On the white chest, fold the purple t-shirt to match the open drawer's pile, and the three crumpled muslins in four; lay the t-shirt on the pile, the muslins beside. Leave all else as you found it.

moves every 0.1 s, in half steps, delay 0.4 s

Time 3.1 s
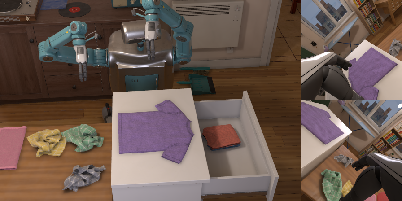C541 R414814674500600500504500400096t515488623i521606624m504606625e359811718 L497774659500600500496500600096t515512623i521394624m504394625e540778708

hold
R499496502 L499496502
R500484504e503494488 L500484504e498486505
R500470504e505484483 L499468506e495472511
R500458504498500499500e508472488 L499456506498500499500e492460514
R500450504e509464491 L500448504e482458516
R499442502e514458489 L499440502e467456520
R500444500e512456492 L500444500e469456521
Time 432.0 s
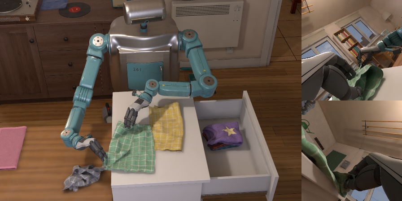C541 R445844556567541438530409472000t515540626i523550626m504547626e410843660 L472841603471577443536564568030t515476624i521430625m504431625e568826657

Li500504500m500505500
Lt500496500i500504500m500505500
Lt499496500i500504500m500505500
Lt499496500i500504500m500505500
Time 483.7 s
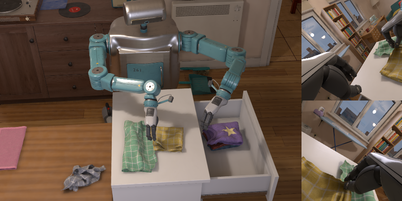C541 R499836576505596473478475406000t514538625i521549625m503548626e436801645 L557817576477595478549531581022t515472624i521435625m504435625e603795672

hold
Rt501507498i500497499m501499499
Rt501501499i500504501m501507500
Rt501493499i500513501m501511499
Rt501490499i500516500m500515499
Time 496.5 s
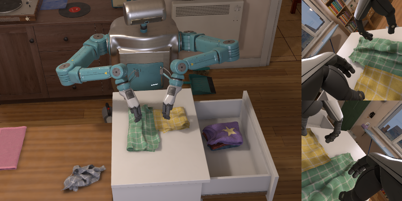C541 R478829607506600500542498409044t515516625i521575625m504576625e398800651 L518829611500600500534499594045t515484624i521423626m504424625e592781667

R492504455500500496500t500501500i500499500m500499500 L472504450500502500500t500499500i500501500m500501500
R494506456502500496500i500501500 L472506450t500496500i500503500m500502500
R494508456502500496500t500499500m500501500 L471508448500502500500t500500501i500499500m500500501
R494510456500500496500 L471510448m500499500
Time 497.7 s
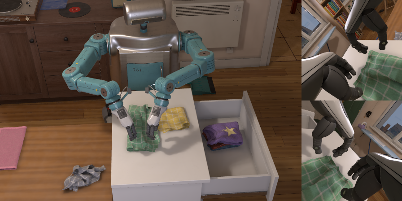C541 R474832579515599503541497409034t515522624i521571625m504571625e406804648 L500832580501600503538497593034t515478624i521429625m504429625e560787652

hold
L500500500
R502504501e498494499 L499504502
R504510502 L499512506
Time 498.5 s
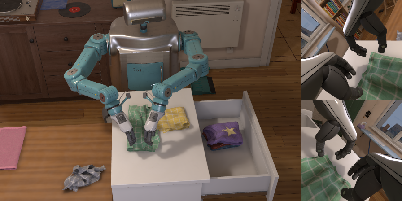C541 R474835575516599503541496409034t515522624i521571625m504571625e407805647 L497834575501600502539498592034t515478624i521429625m504429625e555790651

R500538500 L499536502
R498530499 L500528500
R500518500 L500518500
hold
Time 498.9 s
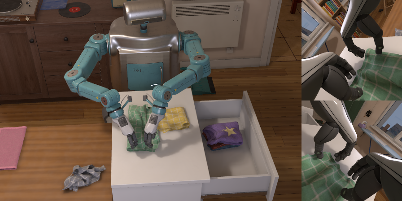C541 R476840576516599503541496409034t515522624i521571625m504571625e407807647 L497840577501600502538498592034t515478624i521429625m504429625e557791651

hold
hold
R499506502t500504500i500496500m500496500 L502504501t500495500i500505500m500505500
hold
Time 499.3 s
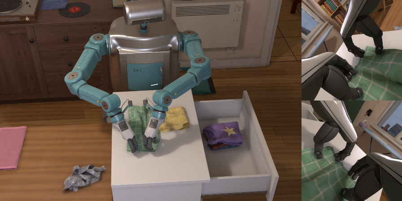C541 R476846576517599503541496409034t515522624i521571625m504571625e407810648 L497846577501600502538498592034t515478624i521429625m504429625e558794650

R498506504i500496500m500496500 L503506503i500505500m500505500
R498506505t500503500i500496500m500496500 L504506506t500496500i500505500m500505500
R498506505i500496500m500496500 L504506506i500505500m500505500
R498506505t500502500i500496500m500496500 L504506506503500499500t500496500i500505500m500505500
R497506507t500502500i500496500m500496500 L504506506t500496500i500505500m500505500
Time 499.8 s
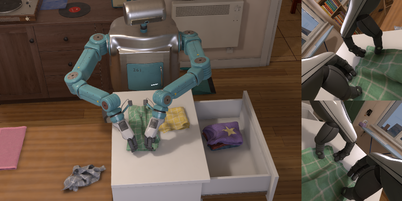C541 R475846576517599503541496409028t515525624i521568625m504568625e407811648 L497846577501600501538498592026t515474624i521433625m504433625e558794650

R495506506t500502501i500496500m500496501 L504506506t500496500i500506500m500505500
R495506506t500502501i500496500 L504506506t500496500i500506500m500505500
R496506505t499502501i500495500m500496501 L506506507t500496500i500506500m500505500
R496508505t499504500i500495500m500495500 L506506507t500496500i500507499m500505500
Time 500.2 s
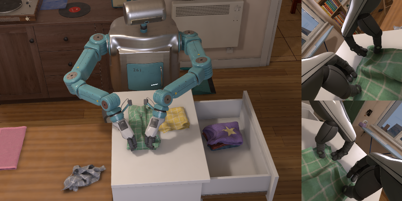C541 R475846577517599503541495409019t515529624i521564625m504564625e406811648 L498846579501600502539498592017t515470624i521437626m504438625e559794651

R495508506t499505500i500495500m500495500 L506506507t500496500i499508499m500505500
Rt500505500i500495500m500495500 L504506506t500496500i499505499m500506500
R494508504t500505500i500495500m499495500 L505506504t500495500i499502499m500506500
Rt500505500i500494500m499495500 Lt500495500m500506500
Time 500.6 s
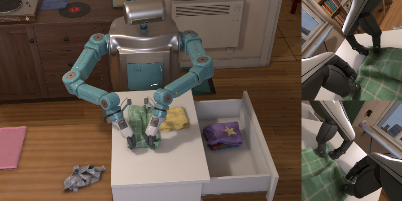C541 R475846578517599502541495409012t515532624i521558625m505559625e404811649 L498846580500600502539498592007t515465624i522442626m504444625e561794651

Rt500505500i500494499m500495500 Lt499494500m500502499
Rt500507499i500493498m500500499 Lt499493500
Rt500506499i499496499m500498499 Lt500494498i500504499m501505498
Rt500509497i499493498m500496499 Lt500492497i500506498m501506498
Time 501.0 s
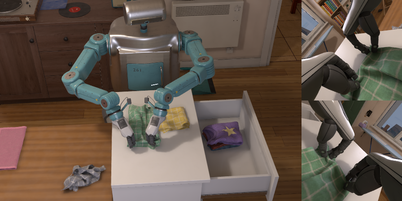C541 R474846579517599502541495409003t515537625i521554626m504555625e403811649 L499846581501600502539498592001t516463625i521445626m504449626e562793651

Rt500509497
hold
R497508501
R497502503 L501500503
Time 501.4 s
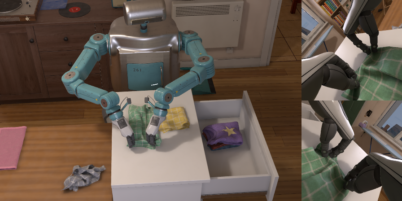C541 R474846580517599502541495409001t516538626i522553626m504555626e403811649 L499846581501600502539498592000t516460626i521445626m504449627e562793651

R496494505 L502492505
R497480507 L500478509
R498466510m500497498 L500466511
R499462513 L501462512e505476504
R500466511 L500466511e504474506
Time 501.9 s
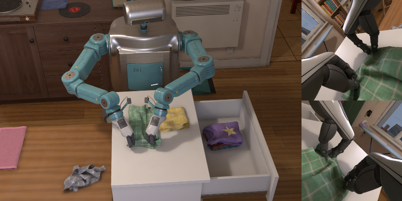C541 R474846580517599503541495409000t516537625i522552626m504553626e403811649 L499846581501600502539498592000t516461625i521446625m504450627e562793651

R500472509 L500472509
R501480507 L501482507
R500492504 L500490504
hold
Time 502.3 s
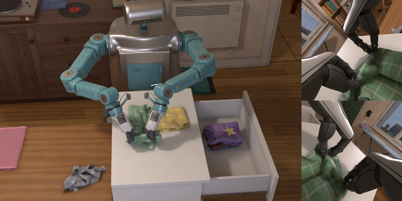C541 R474840582517599503541496409000t516537625i522552626m504553626e402808649 L499840583501600502538497592000t516461625i521446625m504451627e563790652

R498500499
hold
hold
R499496502501498498500 L499500497
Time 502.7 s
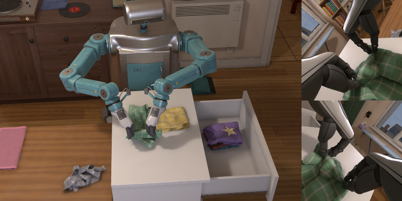C541 R474836583517599503541496409000t516538625i522552626m504553626e401806650 L499836585501600502538497592000t516461625i521446625m504451627e564787653

R499490506501498494500 L499496493
R499484508500498491500 L499494493
R498482510500496491500 L499492493
R498482510500496491500 L500492491
R498484510500496491500e484496506 L500492491
